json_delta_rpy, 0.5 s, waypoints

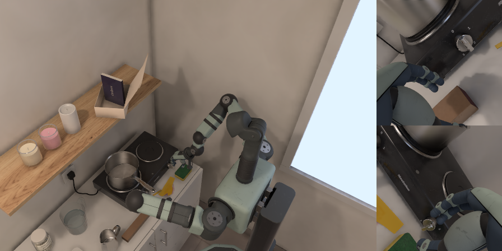R 465 -145 943, 0 0 -100, 99 16 0, 32, tips 13 17 104, 20 62 105, 5 62 105, -9 34 55. L 464 136 859, 3 -13 -99, -100 1 -3, 60, tips 13 -3 104, 19 -76 105, 5 -76 105, -9 -34 56. Camera -160 812 2466, 36 -59 -73, -84 -55 4

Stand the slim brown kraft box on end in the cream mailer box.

{"right": {"position": {"x": -0.3, "y": 0.2, "z": 0.1}, "thumb": {"thumb_x": -0.1, "thumb_y": 0.1, "thumb_z": 0.0}, "index": {"index_x": 0.2, "index_y": 0.2, "index_z": 0.0}, "middle": {"middle_x": -0.6, "middle_y": 0.7, "middle_z": 0.2}, "ring": {"ring_x": 0.0, "ring_y": 0.5, "ring_z": -0.5}}, "left": {"position": {"x": 8.9, "y": 33.8, "z": -15.4}, "rotation": {"roll": 0.0, "pitch": 1.4, "yaw": 0.8}, "thumb": {"thumb_x": -0.1, "thumb_y": -0.2, "thumb_z": -0.1}, "index": {"index_x": 0.0, "index_y": -0.9, "index_z": 0.0}, "middle": {"middle_x": 0.0, "middle_y": -0.1, "middle_z": 0.0}, "ring": {"ring_x": 0.0, "ring_y": 0.8, "ring_z": -0.5}}}
